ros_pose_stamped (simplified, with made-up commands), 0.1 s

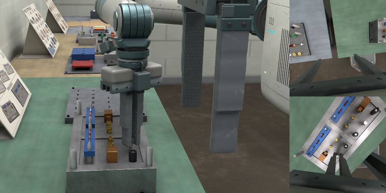R 490 82 73, 1 2 -100, -87 -49 -2, 12. L 446 504 278, 0 0 -100, 0 -100 0, 128. Base. Camera 570 937 435, -12 -95 -29, -99 12 1
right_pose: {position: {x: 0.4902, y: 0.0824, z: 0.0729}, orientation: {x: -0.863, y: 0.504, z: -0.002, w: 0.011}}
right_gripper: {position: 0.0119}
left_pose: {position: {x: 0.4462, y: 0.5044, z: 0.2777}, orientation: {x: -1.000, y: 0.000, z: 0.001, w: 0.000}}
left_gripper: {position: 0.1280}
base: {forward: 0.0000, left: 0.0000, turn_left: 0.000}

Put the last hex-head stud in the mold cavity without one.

right_pose: {position: {x: 0.4904, y: 0.0822, z: 0.0649}, orientation: {x: -0.863, y: 0.504, z: -0.002, w: 0.011}}
right_gripper: {position: 0.0000}
left_pose: {position: {x: 0.4463, y: 0.5045, z: 0.2776}, orientation: {x: -1.000, y: 0.000, z: 0.001, w: 0.001}}
base: {forward: 0.0000, left: -0.0002, turn_left: 0.000}
